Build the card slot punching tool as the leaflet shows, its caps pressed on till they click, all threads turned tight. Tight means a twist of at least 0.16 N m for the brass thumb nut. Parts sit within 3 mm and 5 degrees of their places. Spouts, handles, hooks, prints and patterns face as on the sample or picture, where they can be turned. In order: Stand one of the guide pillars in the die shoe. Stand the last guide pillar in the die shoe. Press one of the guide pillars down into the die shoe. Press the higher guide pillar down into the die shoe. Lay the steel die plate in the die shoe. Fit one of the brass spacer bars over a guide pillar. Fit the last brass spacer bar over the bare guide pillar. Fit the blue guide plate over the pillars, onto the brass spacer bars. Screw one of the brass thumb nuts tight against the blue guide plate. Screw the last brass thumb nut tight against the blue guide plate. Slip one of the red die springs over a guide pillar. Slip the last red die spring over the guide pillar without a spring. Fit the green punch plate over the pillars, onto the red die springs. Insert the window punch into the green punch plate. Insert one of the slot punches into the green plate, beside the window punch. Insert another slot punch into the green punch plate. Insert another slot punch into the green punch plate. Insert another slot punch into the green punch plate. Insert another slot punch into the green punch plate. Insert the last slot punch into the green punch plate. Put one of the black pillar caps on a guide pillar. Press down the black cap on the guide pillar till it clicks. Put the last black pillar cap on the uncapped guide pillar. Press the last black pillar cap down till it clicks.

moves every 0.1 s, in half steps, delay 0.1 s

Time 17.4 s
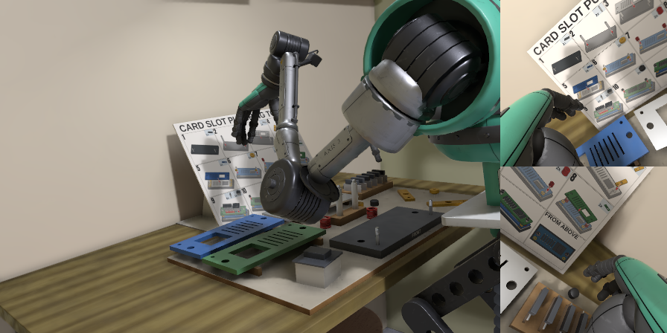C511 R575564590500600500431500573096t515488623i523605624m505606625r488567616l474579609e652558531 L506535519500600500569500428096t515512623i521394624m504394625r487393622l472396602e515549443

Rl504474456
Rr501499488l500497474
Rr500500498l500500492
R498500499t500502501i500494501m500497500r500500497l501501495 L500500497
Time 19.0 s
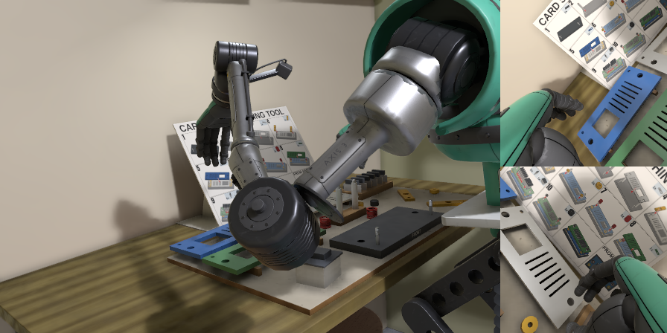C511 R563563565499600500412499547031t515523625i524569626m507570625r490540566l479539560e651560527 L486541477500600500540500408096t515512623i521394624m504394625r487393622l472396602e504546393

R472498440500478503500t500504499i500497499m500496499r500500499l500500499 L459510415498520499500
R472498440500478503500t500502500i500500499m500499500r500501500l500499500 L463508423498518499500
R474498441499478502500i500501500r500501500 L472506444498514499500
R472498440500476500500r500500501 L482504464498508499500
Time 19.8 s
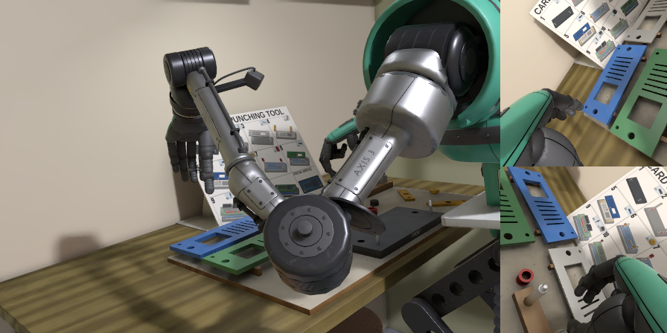C511 R550563538497600500401497514028t515525625i524569625m506568625r490540567l479539560e644563526 L476543457500600500524500403096t515512623i521394624m504394625r487393622l472396602e513548378

R479498455499484502500
R483498462499486502500
R487500473500490500500
R493500482500494500500
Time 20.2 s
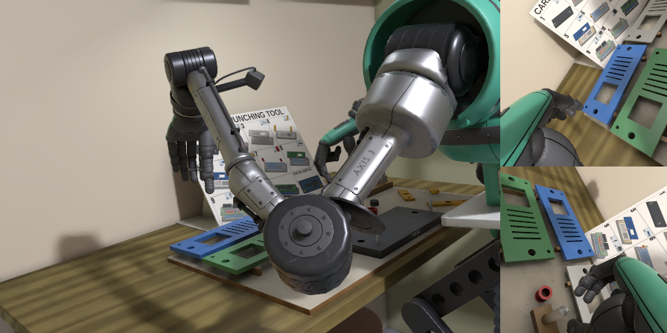C511 R547562530496600499400496505028t515525625i524569625m506568625r490540567l479539560e642563525 L476543457500600500524500403096t515512623i521394624m504394625r487393622l472396602e512548378

hold
hold
hold
R502516501
R503534500
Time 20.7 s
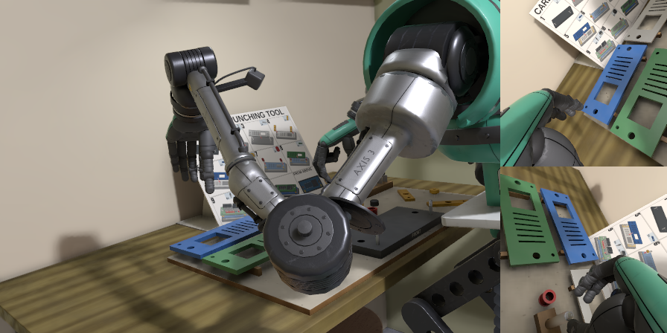C511 R546562529496600499400496503028t515525625i524569625m506568625r490540567l479539560e641563525 L476543457500600500524500403096t515512623i521394624m504394625r487393622l472396602e512548378

R503546500
R503548500e524510478
R500544500
R500534500
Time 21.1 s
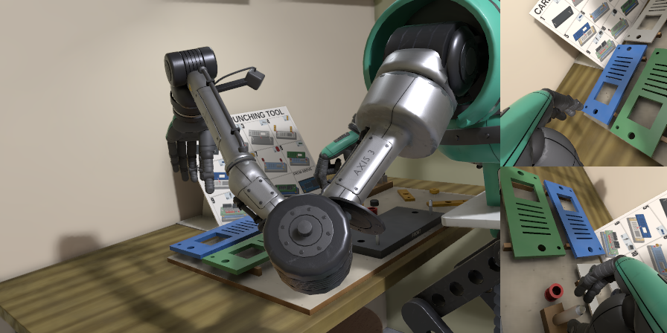C511 R547571529496600499400496503028t515525625i524569625m506568625r490540567l479539560e645565522 L476543457500600500524500403096t515512623i521394624m504394625r487393622l472396602e512548378

R500520500
hold
hold
Rt500503500i500497500m500497500
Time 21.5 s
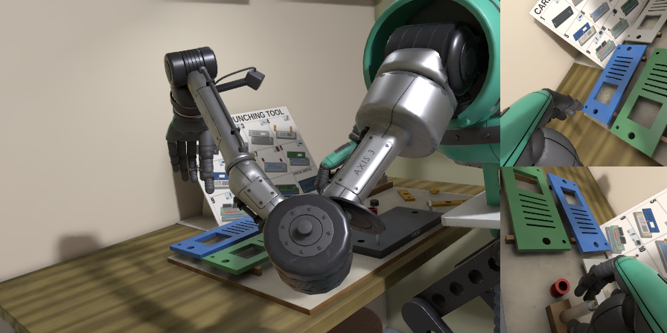C511 R547576529496600499400496503028t515525625i524569625m506568625r490540567l479539560e647565520 L476543457500600500524500403096t515512623i521394624m504394625r487393622l472396602e512548378

Rt500506500i500495500m500495500
Ri500495500m500495500
Rt500505500i500495500m500495500
Rt500505500i500495500m500495500
Rt500505500i500495500m500495500
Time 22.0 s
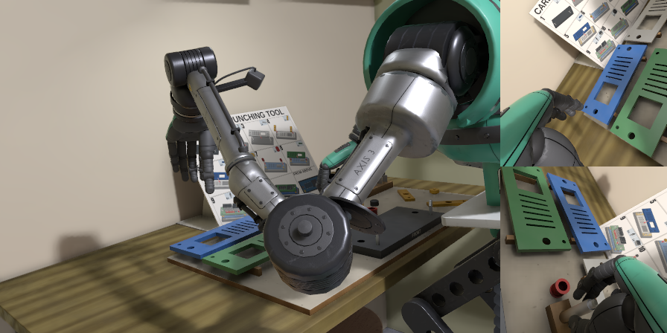C511 R547576529496600499400496503017t515531625i524563625m506562625r490540567l479539560e647565520 L476543457500600500524500403096t515512623i521394624m504394625r487393622l472396602e512548378

Rt500505500i500494500m500495500
Rt499500500i500494500m500497500
Rt500502499i500498499m500498499
Rt500509497i499498499m500497498r500500499l500501499
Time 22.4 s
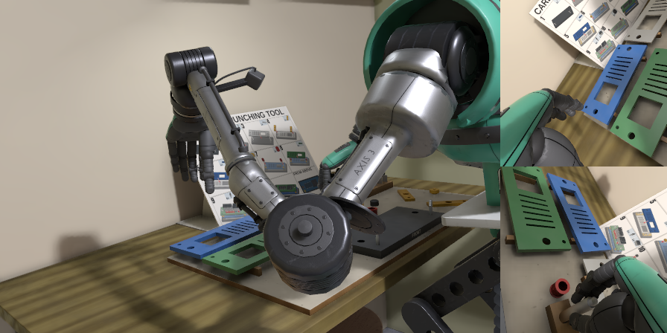C511 R547576529496600499400496503009t515533625i524557626m506558626r490540567l479539560e647565520 L476543457500600500524500403096t515512623i521394624m504394625r487393622l472396602e512548378

Rt502516495i499497498m499495497r500500497l500500498
Rt502519494i498494498m499492497l501500497
Rt502517494i498493497m499492496r500500497l501500497
Ri498492497r500500497
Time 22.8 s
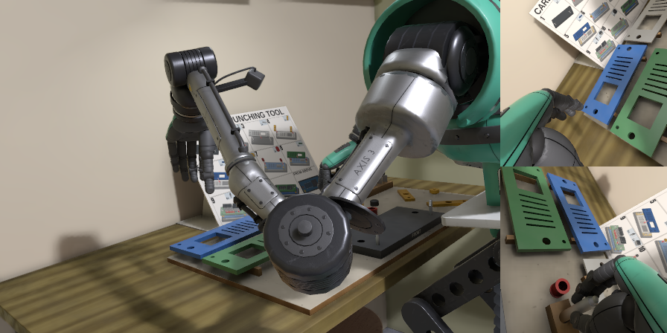C511 R547576529496600499400496503006t515536624i524557625m506558625r490540564l479539558e647565520 L476543457500600500524500403096t515512623i521394624m504394625r487393622l472396602e512548378

Rt501515495r500500497l500500497
Rr500500497
hold
Rr500501497l500501498
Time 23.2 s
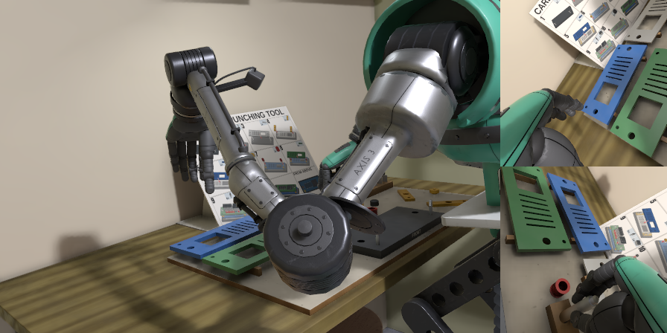C511 R547576529496600499400496503006t515536624i523557625m506557625r490540560l479539554e647565520 L476543457500600500524500403096t515512623i521394624m504394625r487393622l472396602e512548378

hold
hold
Rr500501498l500501499
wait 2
R500480500r499501499l500501499
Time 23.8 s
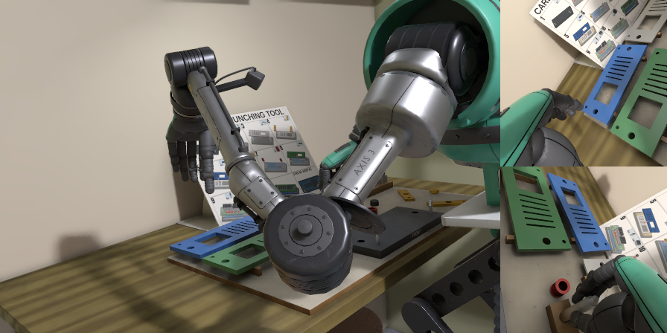C511 R547576529496600499400496503006t515536624i523557625m506557625r490541557l478541552e647565520 L476543457500600500524500403096t515512623i521394624m504394625r487393622l472396602e512548378

R499462494502498501500
R500450473502490501500
R503454442500480500500
R504474414500472500500
